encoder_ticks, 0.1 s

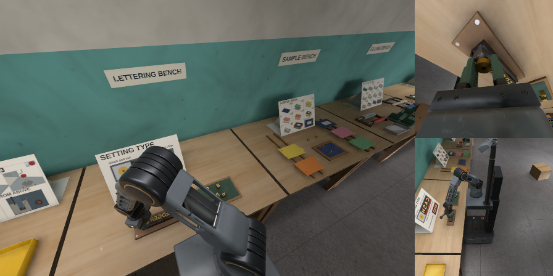R joints -46 40 112 0 29 -10, 349 304 73, -1 -1 -100, 84 -55 0, 28. Torso joints 576. Base. Camera 17 132 792, 68 -31 -66, -42 -91 0
1519,2498,3318,2046,2383,1932,28,576,0,0,2048

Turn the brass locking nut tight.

1520,2496,3317,2050,2384,2133,15,576,0,0,2048
